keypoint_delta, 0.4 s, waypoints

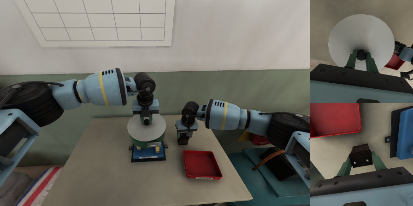R 175 540 381, 1 100 0, -100 1 -7, 56. L -41 383 353, 0 100 0, 100 0 5, 27. Base. Camera 623, 0 60 80, 100 0 0

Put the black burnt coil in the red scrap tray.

R505434489491500499511500501 L500500499526500501474500499 B500500500
